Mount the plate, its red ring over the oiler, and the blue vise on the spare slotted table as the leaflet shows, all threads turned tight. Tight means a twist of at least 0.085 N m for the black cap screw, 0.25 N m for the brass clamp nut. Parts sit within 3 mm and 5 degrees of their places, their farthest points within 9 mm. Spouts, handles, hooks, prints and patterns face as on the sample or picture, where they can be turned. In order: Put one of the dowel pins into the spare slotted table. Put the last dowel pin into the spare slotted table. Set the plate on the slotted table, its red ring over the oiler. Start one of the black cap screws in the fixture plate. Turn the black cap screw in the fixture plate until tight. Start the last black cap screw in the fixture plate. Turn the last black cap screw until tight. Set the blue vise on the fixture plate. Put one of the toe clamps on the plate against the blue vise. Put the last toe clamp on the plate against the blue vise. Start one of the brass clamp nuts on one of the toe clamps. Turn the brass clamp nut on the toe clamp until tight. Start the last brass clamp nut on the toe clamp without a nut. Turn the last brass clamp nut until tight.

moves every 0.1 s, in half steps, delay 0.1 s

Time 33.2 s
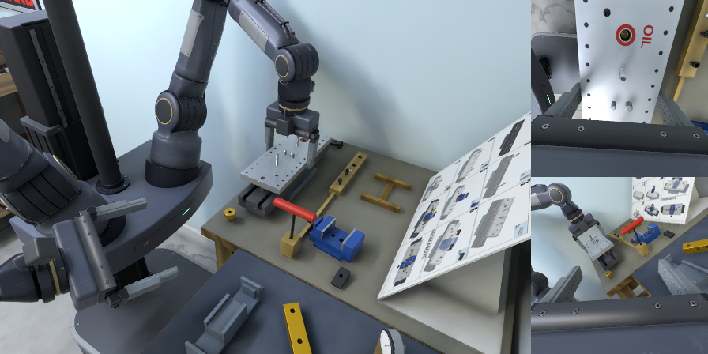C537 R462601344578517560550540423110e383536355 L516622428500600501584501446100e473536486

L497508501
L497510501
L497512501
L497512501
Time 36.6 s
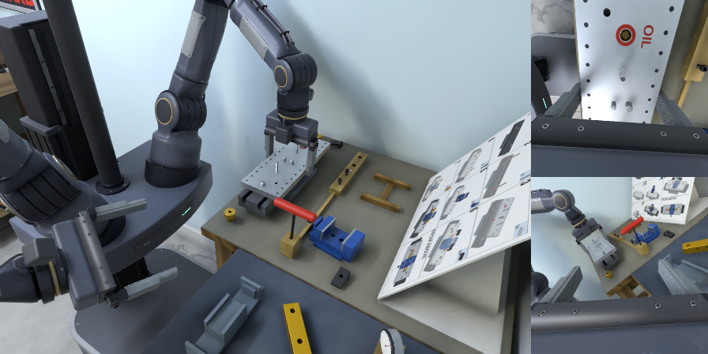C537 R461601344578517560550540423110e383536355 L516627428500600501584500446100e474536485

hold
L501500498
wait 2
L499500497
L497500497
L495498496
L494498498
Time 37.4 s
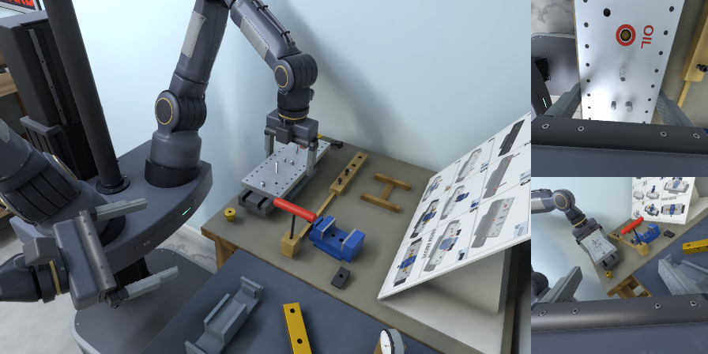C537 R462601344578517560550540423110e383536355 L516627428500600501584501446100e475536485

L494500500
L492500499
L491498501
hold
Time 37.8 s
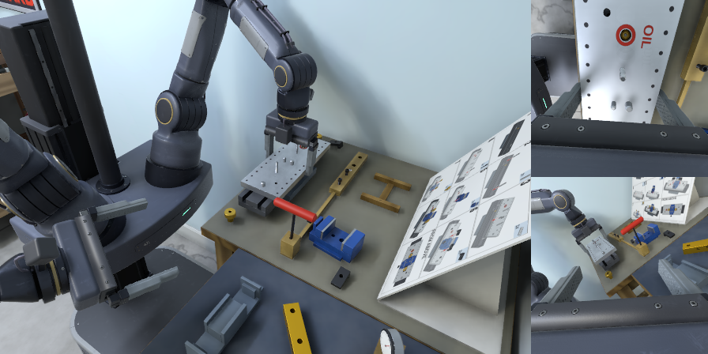C537 R462601344578517560550541423110e383536355 L516627428500600501584500446100e474536485

L492500504
hold
L494500506
hold
L496500507
L497502508
L499502508
hold
L502500507
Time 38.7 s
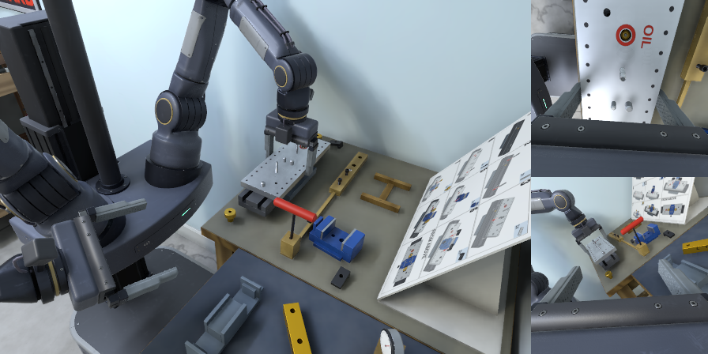C537 R461601344578517560550541423110e383536355 L516627428500600501584500446100e474536485

L504502508
L504502506
L505500504
L508500503
hold
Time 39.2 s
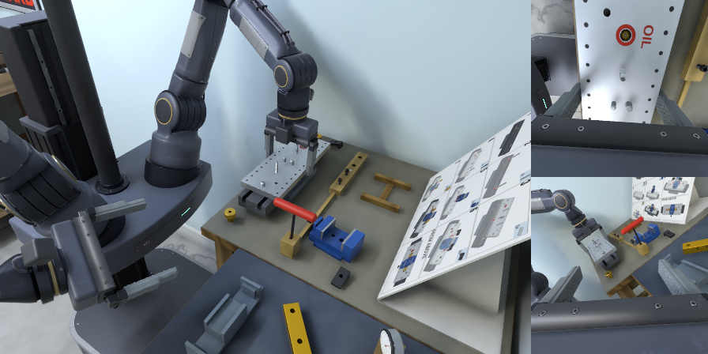C537 R461601344578517560550540423110e383536355 L516627428500600501584501446100e475536485

L506502500
L507500498
L506500496
hold
L503500497
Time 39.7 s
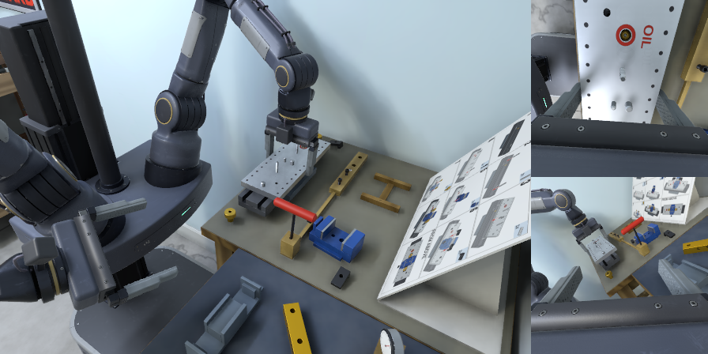C537 R462601344578517560550540423110e383536355 L516627428499600501584501446100e475536485

L501498498
L498498499498498499500
L496498501
L495498502
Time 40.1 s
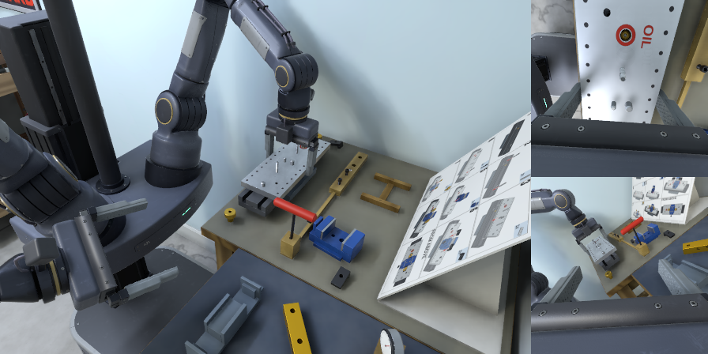C537 R462601344578517560550541423110e383536355 L516627428500600501584501446100e474536485

L495500502500500500500
L494500504500502500500
L495500502499506502500
hold
L493500502
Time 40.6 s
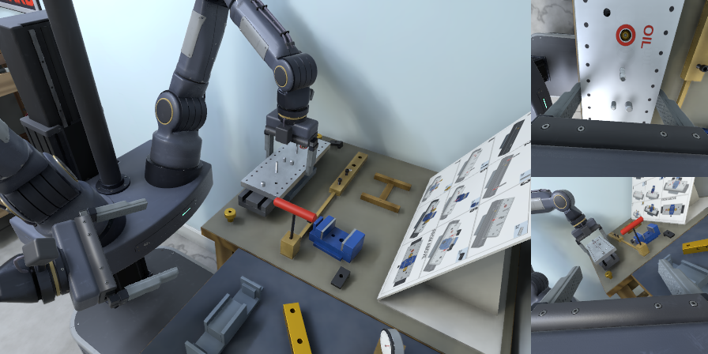C537 R462601344578517560550541423110e383536355 L516627428500600501584500446100e474536485

L492500504
L490500505
hold
L487500506
L490502505502504501500
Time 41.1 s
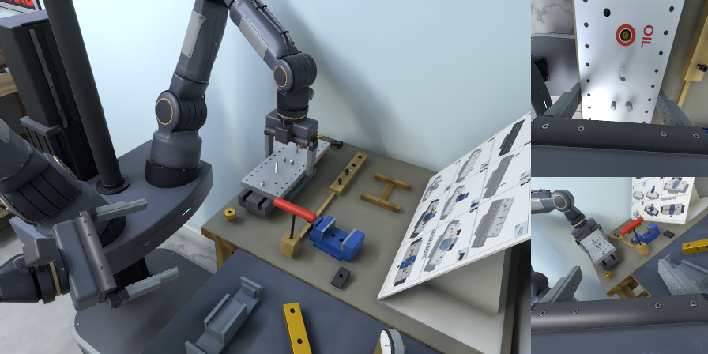C537 R462601344578517560550541423110e383536355 L516627428500600501584500446100e474536486

L495502502503500499500
L497504503505498498500
L499506502506496496500
L499506502504494495500
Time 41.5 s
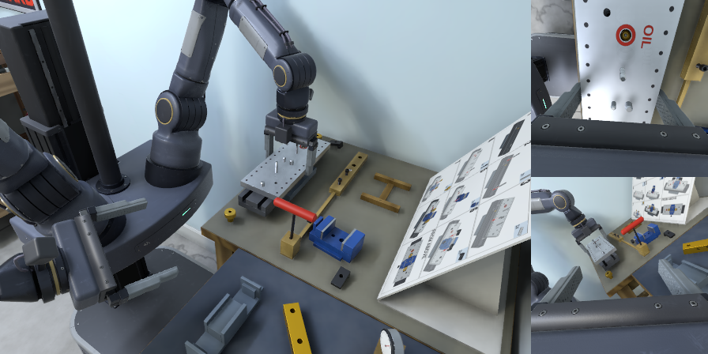C537 R462601344578517560550540423110e383536355 L516627428501600500584500445100e474536486

L499508502501496496500
L501508503500498500500
L499510502499500502500
L499512502499504502500
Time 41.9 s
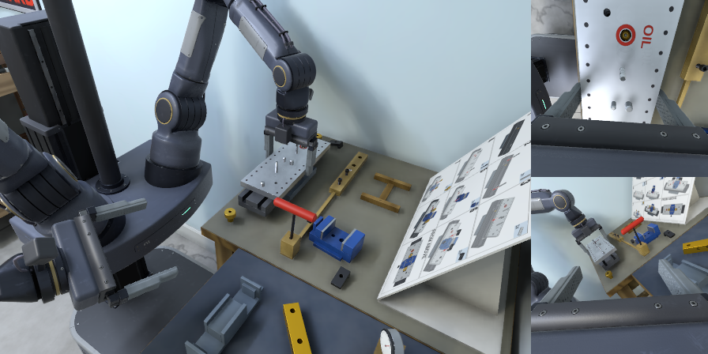C537 R461601344578517560550540423110e383536355 L516627428500600501584500445100e474536485

L499512502499506502500
L499512502502506501500
L499514504504504501500
L499518504504500499500
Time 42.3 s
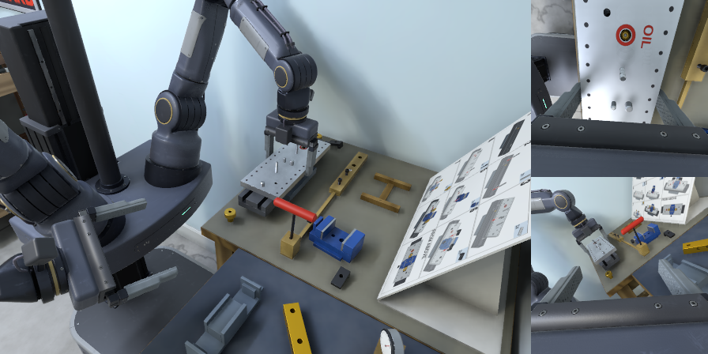C537 R461601344578517560550540423110e383536355 L516627428500600501584500445100e474536485

L499518504504498499500
L499520504503494497500
L499522504
L501522504501494498500
L501514504
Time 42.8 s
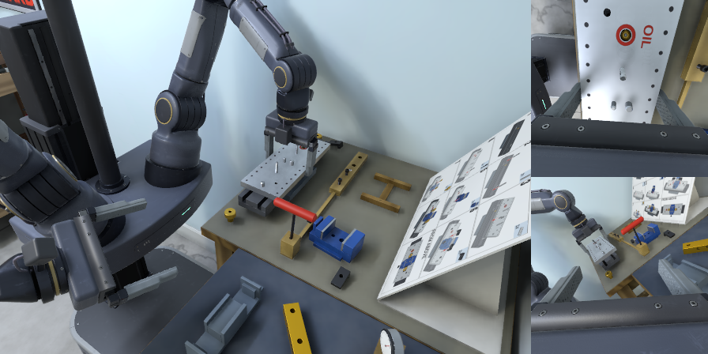C537 R461601344578517560550540423110e383536355 L516627428501600501584500446100e475536485

L499508504
L499504504
L499502504
L499500504
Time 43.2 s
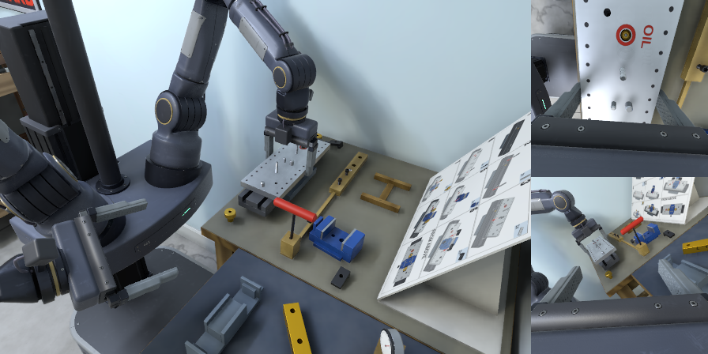C537 R462601344578517560550541423110e383537355 L516627428501600501584500446100e474536485

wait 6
L498500506
hold
L500500506
L502502505
L501500503
hold
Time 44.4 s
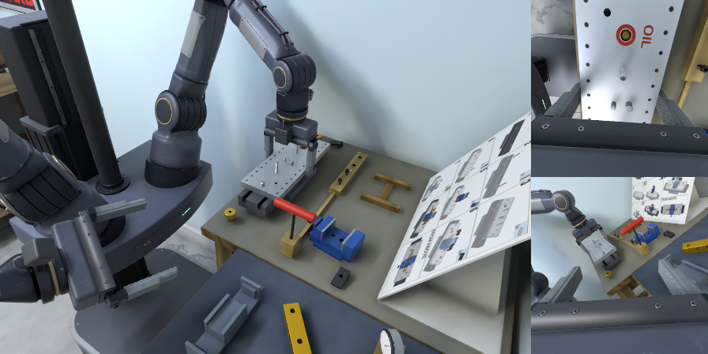C537 R461601344578517560550540423110e383536355 L516627428501600501584500446100e474536485

hold
L499502502
L500500500
L497500501
hold
L496500501
L495500502
L494500504
hold
L494500506
L496500507
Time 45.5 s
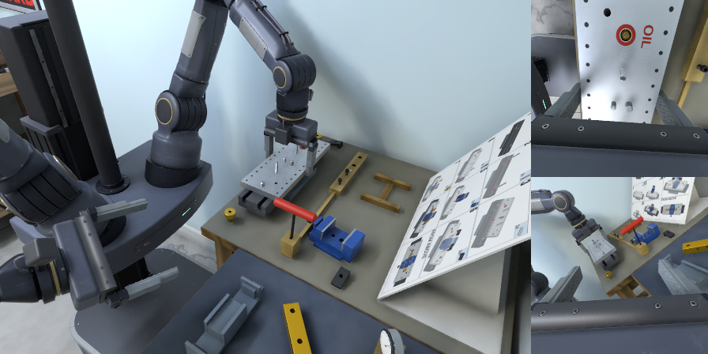C537 R462601344578517560550541423110e383536355 L516627428501600501584500446100e474536485

L497500508
L497500509
L499500508
L501500509
L502502507501498498500
L504502506503502499500
L504504506503504499500
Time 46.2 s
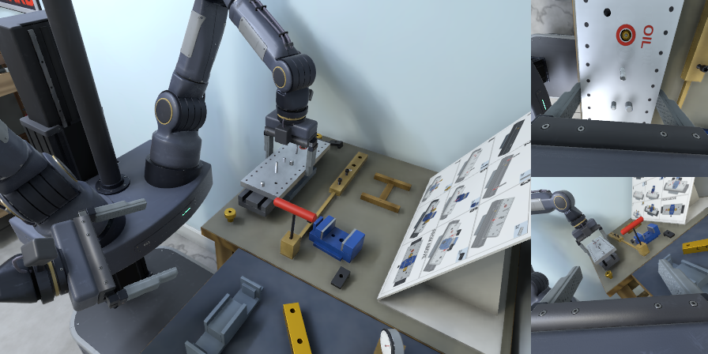C537 R461601344578517560550541423110e383536355 L516627428501600501584500446100e474536485

L503504503503506497500
L503506503
L503508503503504497500
L501508503503502499500
L501510503501498498500
L499512502500496500500
hold
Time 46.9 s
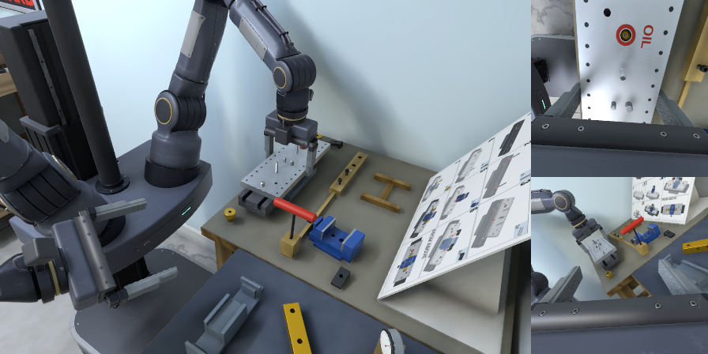C537 R461601344578517560550540423110e383536355 L516627428501600501584500446100e474536485

L499514502
L499516502502498501500
L499518504503500499500
L500496500500500500500
hold
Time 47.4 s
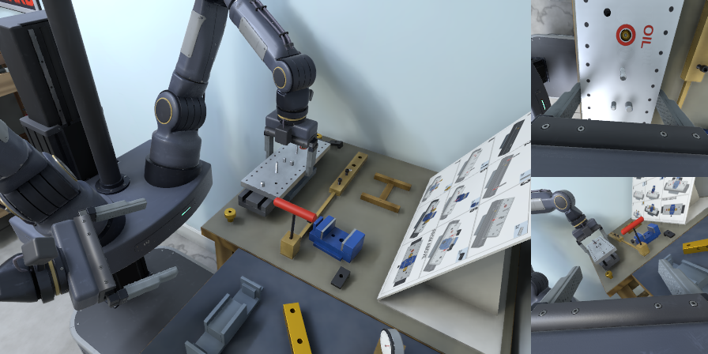C537 R462601344578517560550541423110e383537355 L516627428501600501584500446100e474536485

hold
hold
hold
L497494501
hold
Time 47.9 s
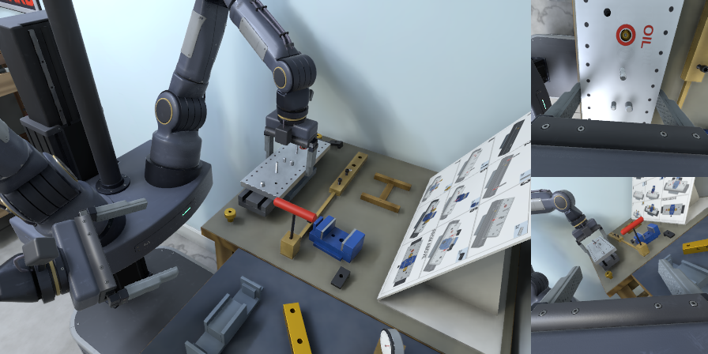C537 R462601344578517560550540423110e383536355 L516627428501600502584500446100e474536485

hold
hold
L499498502500500500511
hold
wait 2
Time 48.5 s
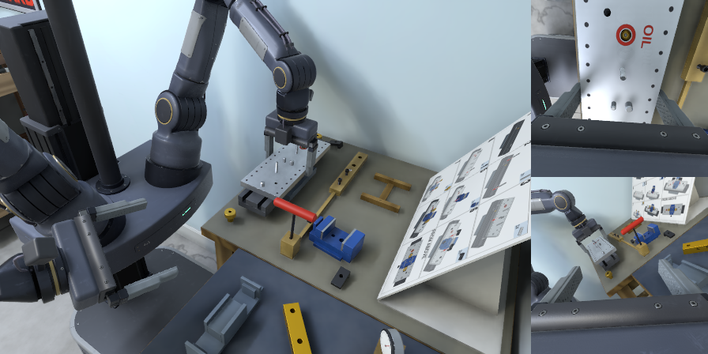C537 R462601344578517560550540423110e383536355 L516627428501600502584500446107e474536485

L497500501
hold
hold
L499490502
L502478501
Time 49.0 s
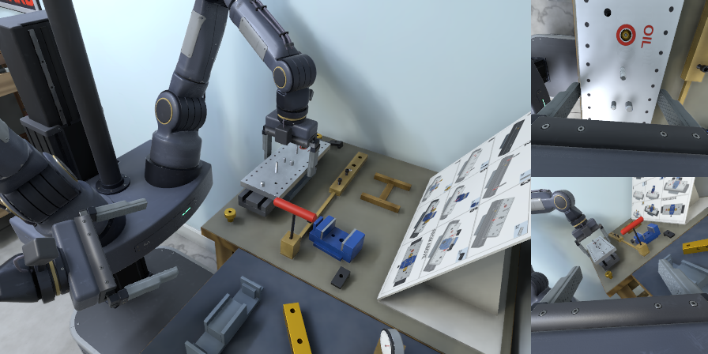C537 R462601344578517560550541423110e383536355 L516626428501600502584500446110e474536485

L502458501
L506440502498500499484
L522434503498498499500
L541442503500496500460
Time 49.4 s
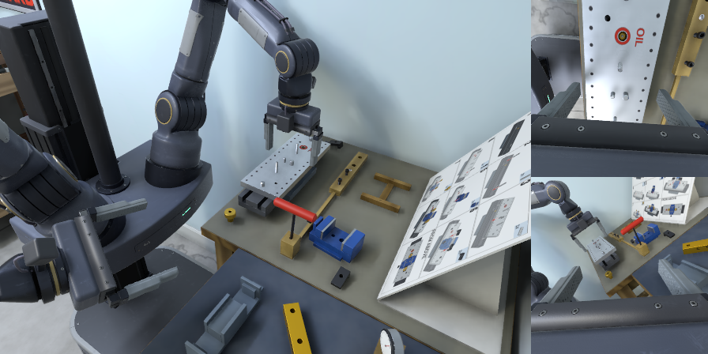C537 R462601344578517560550540423110e383536355 L518616428501600501584499446101e472535487

L559466505500494500468
L570488505500494500460
L578510506500494500471
L580524506498494499466
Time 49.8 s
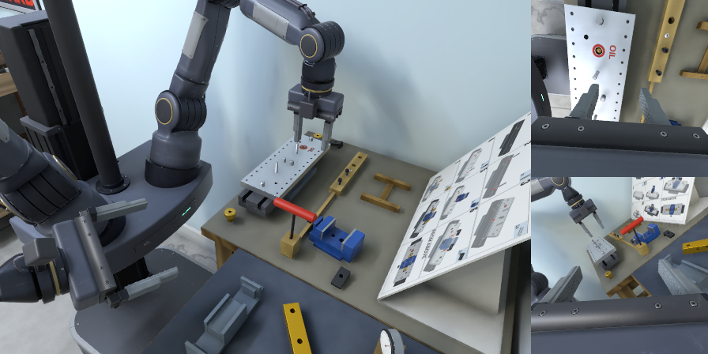C537 R462601344578517560550540423110e383536355 L532612428500600501586500449044e478537482

L580536506498494499500
L576544505498494499500
L568550504500494500500
L554546504498494499500
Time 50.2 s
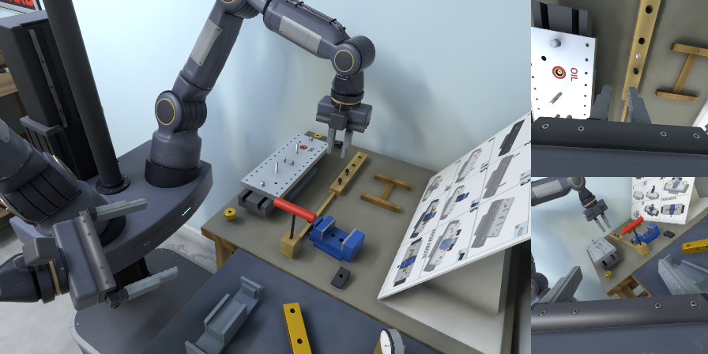C537 R462601344578517560550541423110e383536355 L548621429500600500588500453024e489542476

L533536503
L516524501
L504512501
hold
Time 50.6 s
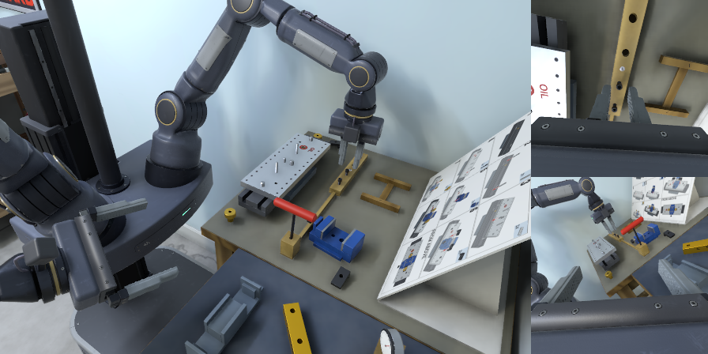C537 R462601344578517560550540423110e383536355 L553627429500600499589500455024e492545474

hold
hold
L499506502
L497516501
L497522501502500501500
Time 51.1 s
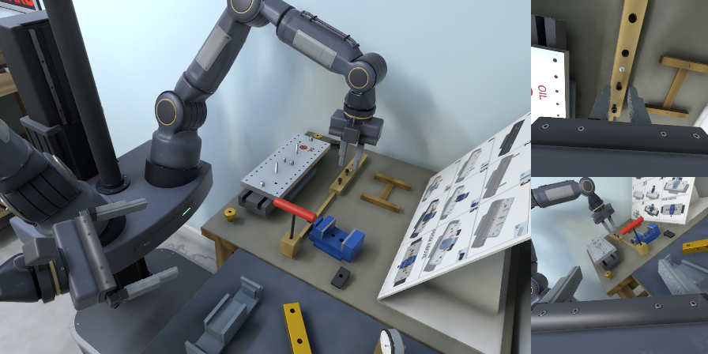C537 R462601344578517560550540423110e383536355 L553628429500600499589500455024e493545474

L497518501
L500510500
hold
hold
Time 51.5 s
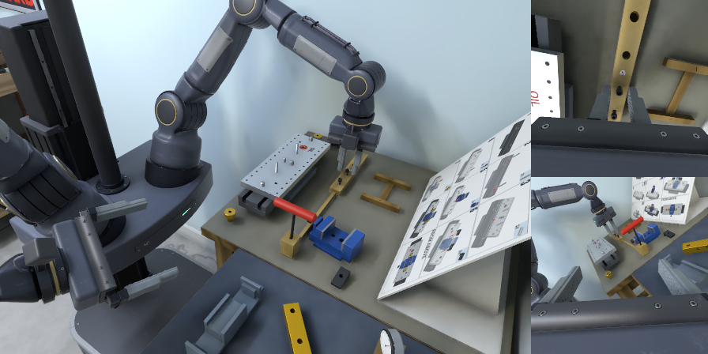C537 R462601344578517560550541423110e383536355 L553631429500600500589500455024e494546473

L497500501500500500476
hold
hold
hold
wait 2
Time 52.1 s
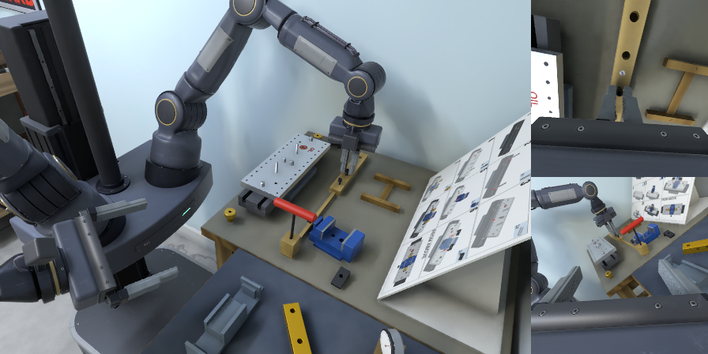C537 R462601344578517560550540423110e383536355 L553631429500600500589500455009e494546473

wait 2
L499488502
L499478502
L497466501
L496460501
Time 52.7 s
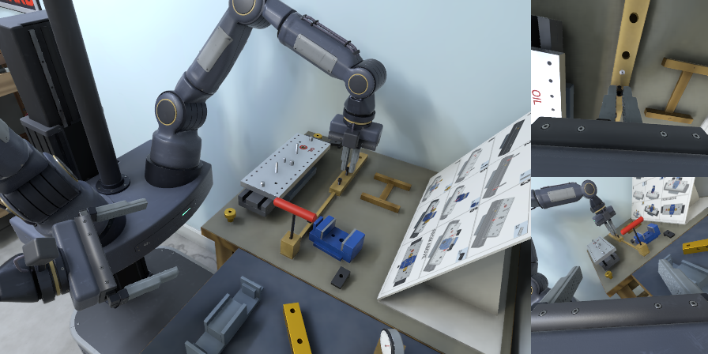C537 R462601344578517560550541423110e383536355 L553629430500600500589500455008e493545474

L489452507500492500500
L480446516500482500500
L454448535500460500500
L430458550500438500500
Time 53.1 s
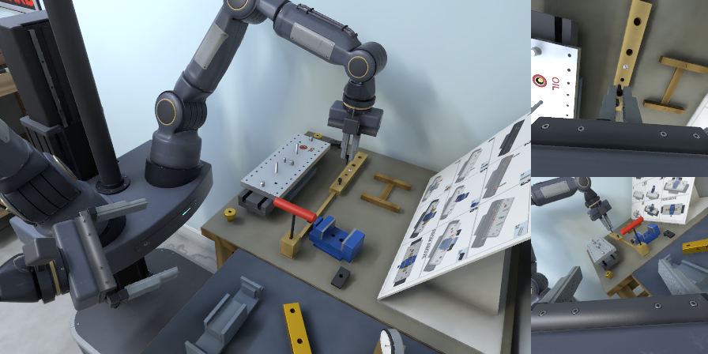C537 R462601344578517560550541423110e383536355 L550619431500600500593500463008e486541477

L413474563500424500500
L410490565500422500500
L419502557499430502500
L433506547499442502500
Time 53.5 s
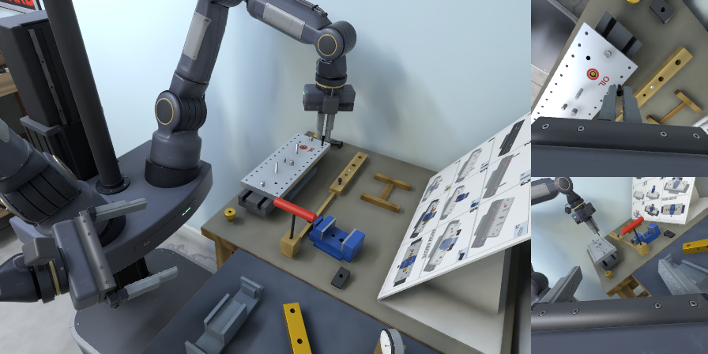C537 R462601344578517560550540423110e383536355 L533614444501600500599499514008e470535489

L453506533500458500500
L469504521500474500500
hold
hold
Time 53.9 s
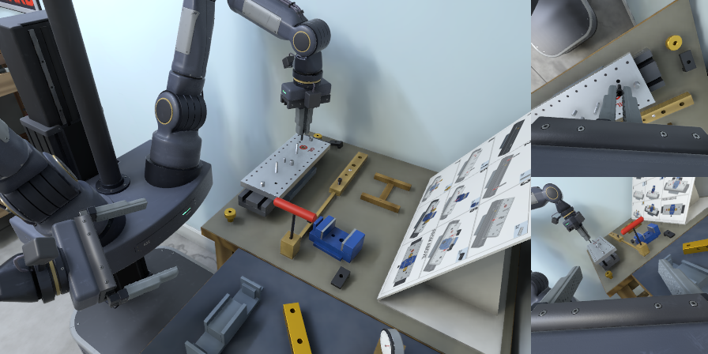C537 R462601344578517560550541423110e383536355 L524616450500600500592500540008e464534494

L499498502
L497498501500500500500
hold
hold
hold
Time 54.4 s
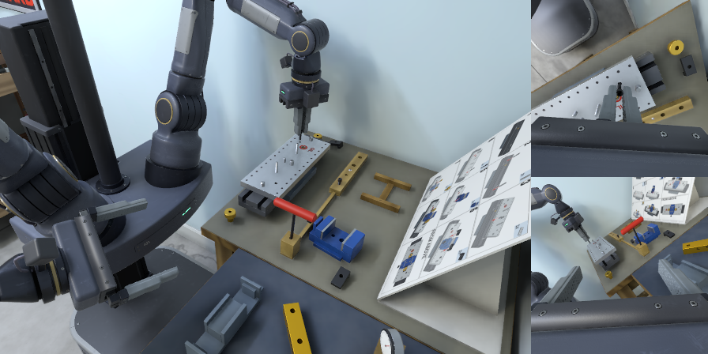C537 R462601344578517560550541423110e383536355 L524616450500600500592500540008e464534494

L499502502
L499504502502500501500
L499506502
L499508502
L497510501
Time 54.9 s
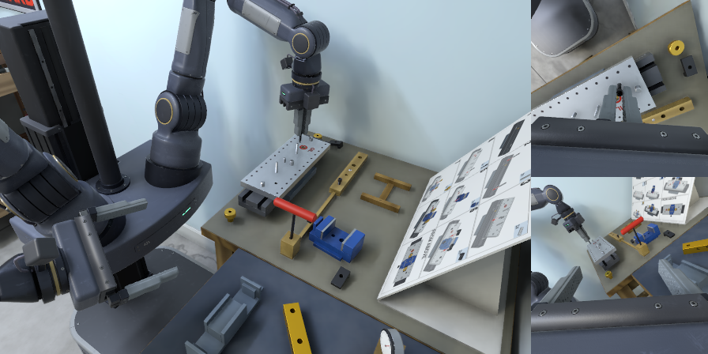C537 R462601344578517560550541423110e383536355 L525617450499600501592500540008e465534494

L497510501
L499508502
L499508502
L499508502
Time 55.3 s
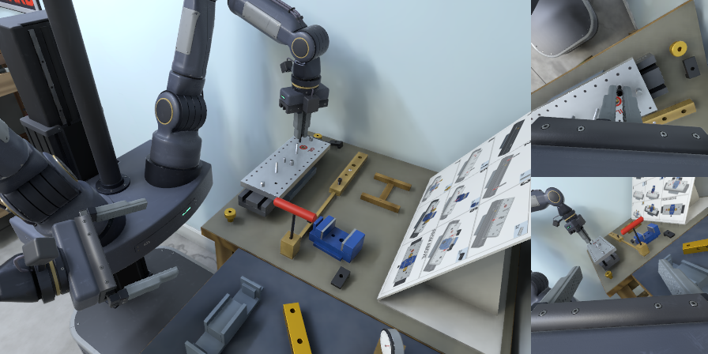C537 R462601344578517560550540423110e383536355 L525619450499600501592500540008e465534493

L497510501
L497510501
L497510501
L500508500
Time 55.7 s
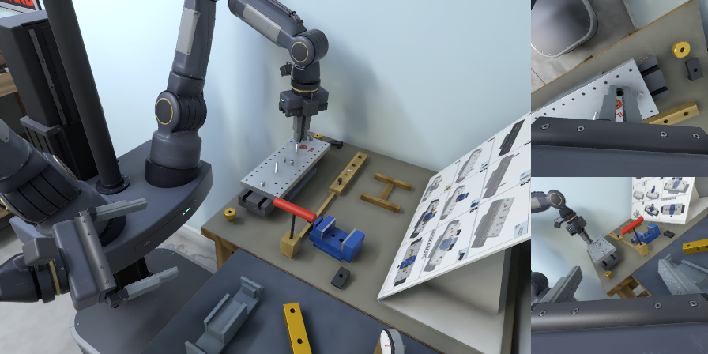C537 R462601344578517560550540423110e383536355 L524621450500600501592500540008e466534493

L499508502
L497498501
hold
hold
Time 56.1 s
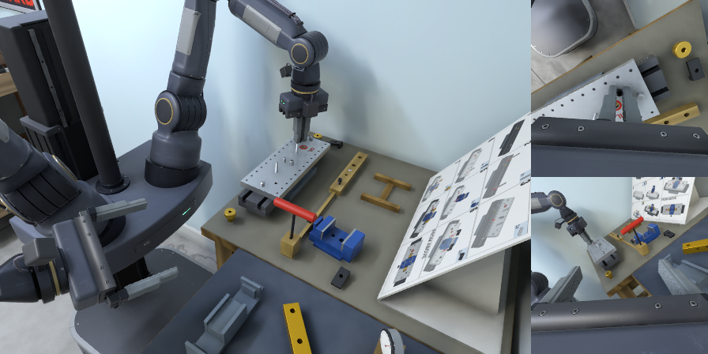C537 R462601344578517560550540423110e383536355 L524622450500600501592500540008e466535493

hold
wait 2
L499498502500530500500
L499498502500562500500
L499498502500590500500
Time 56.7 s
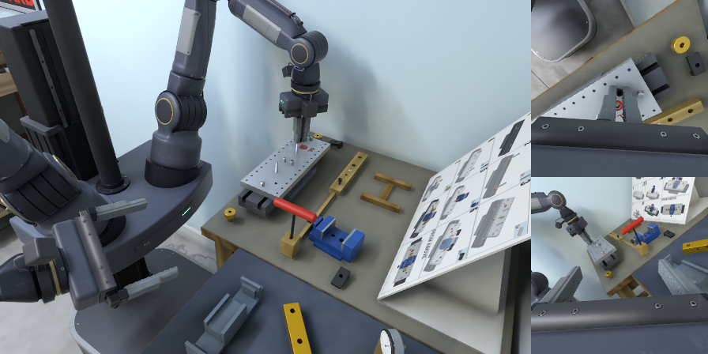C537 R462601344578517560550540423110e383536355 L524622450500600501598500520008e466535493

L499498502499606502500
L499498502499614502500
L499498502500618500500
L499498502500620500500
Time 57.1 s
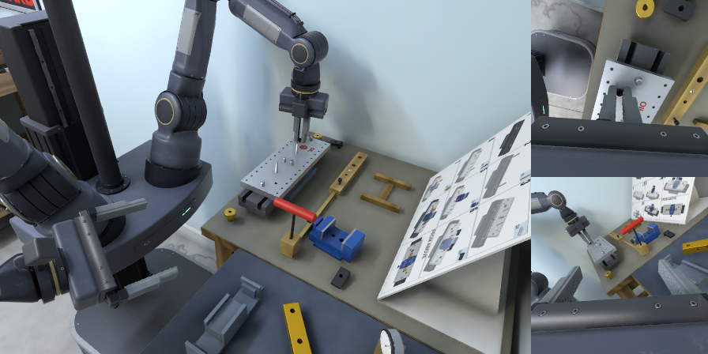C537 R462601344578517560550540423110e383536355 L524622450500600501584501445008e466535493

L499498502499618502500
L499498502499620502500
L499498502500620500500
L499498502498618499500
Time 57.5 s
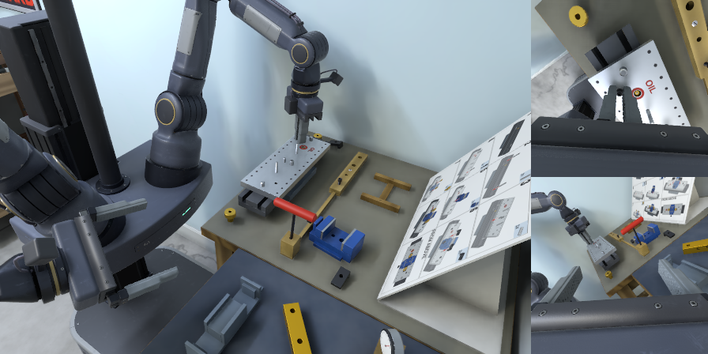C537 R462601344578517560550541423110e383536355 L524622450500600501515501401008e466535493

L499498502500616500500
L499498502500618500500
L499498502500616500500
L499498502500620500500
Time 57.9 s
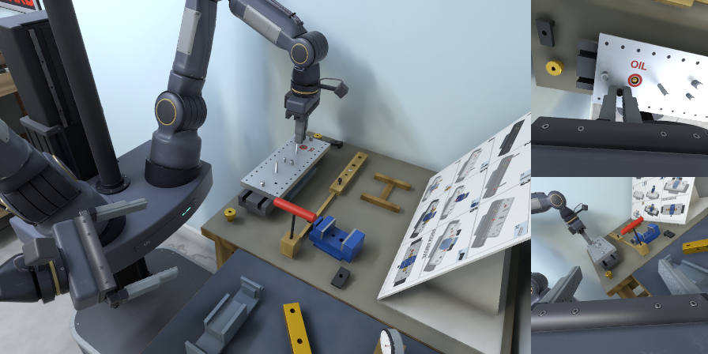C537 R462601344578517560550541423110e383536355 L524622450500600500437500423008e466535494

L499498502500618500500
L499498502500618500500
L499498502499616502500
L499498502499618502500
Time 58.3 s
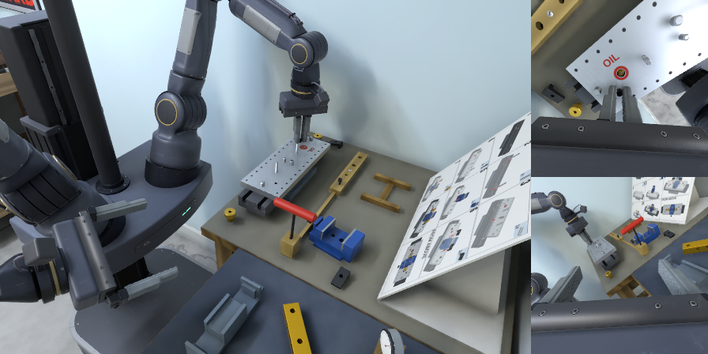C537 R462601344578517560550540423110e383536355 L524622450500600500400500494008e467535494

L499498502500620500500
L499498502500620500500
L499498502500618500500
L499498502500620500500
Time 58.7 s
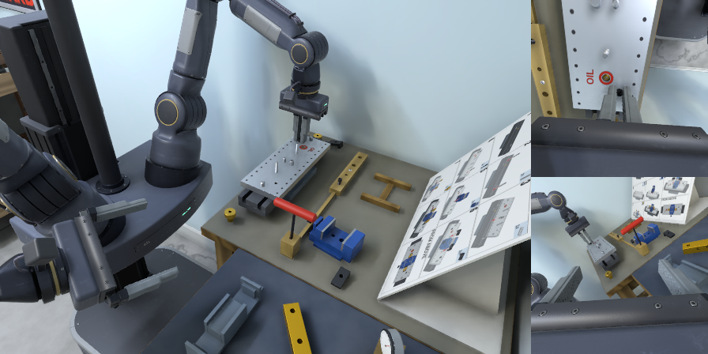C537 R462601344578517560550541423110e383536355 L524622450499600501429499571008e467535494

L499498502500620500500
L499498502500616500500
L499498502500614500510
L499498502500598500509
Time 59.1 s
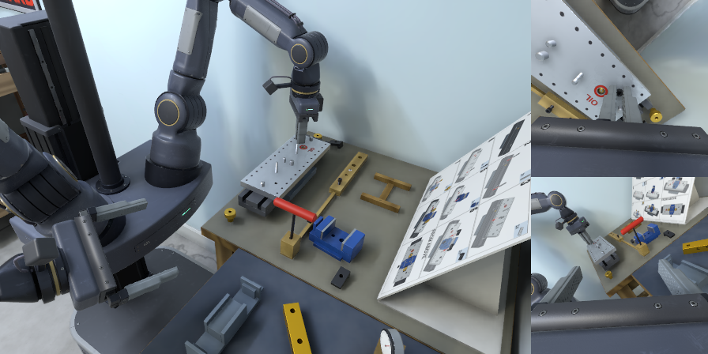C537 R462601344578517560550541423110e383536355 L524622450500600501505499600008e467535495

L499498502499576502500
L497500501499524502500
L497500501500470500500
L497500501501424498500
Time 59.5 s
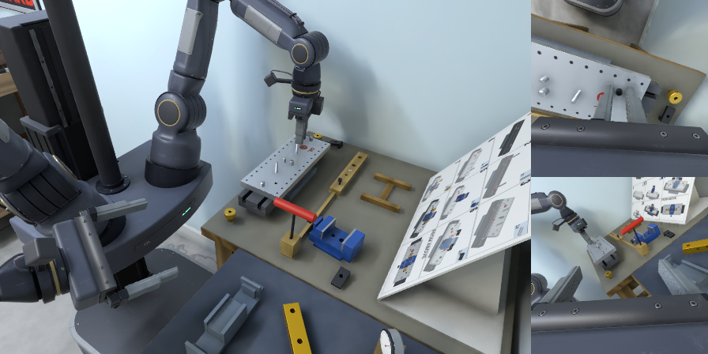C537 R462601344578517560550541423110e383536355 L525622450499600501527500596017e467535495

L497498501501396498500
L497498501500384500500
L498498499500382500500
L500500500500382500500
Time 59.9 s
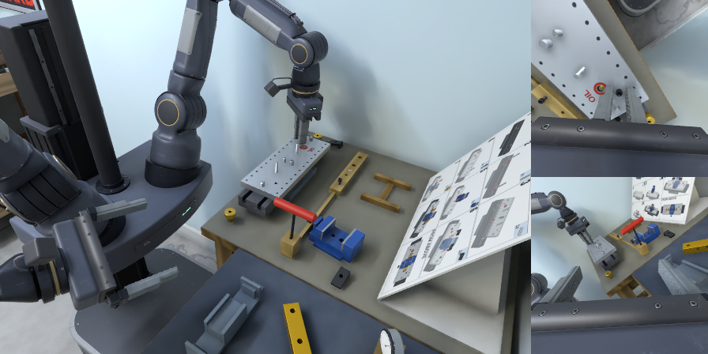C537 R462601344578517560550540423110e383536355 L524622450499600501451499587017e467535494

L499500502500382500500
L499498502500384500500
L497498501501384498500
L498498499501380498500
